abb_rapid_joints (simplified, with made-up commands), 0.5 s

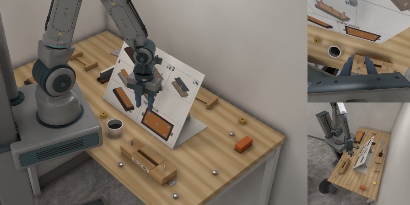R joints -11 13 -30 143 16 26 -70, 345 -83 170, 0 1 -100, 62 -79 -1, 35. Torso joints 599. Base. Camera -165 -1284 1202, 33 72 -62, 91 -41 0
MoveAbsJ [-11.1,13.4,-29.7,143.0,15.6,26.4,-70.0], v10, fine, tool0;
g_MoveTo 35.0;
Set_torso [599.3];
Set_base [0.0,0.0,0.0];

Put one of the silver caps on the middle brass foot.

MoveAbsJ [12.1,24.9,-27.1,135.7,27.3,24.5,-87.3], v300, fine, tool0;
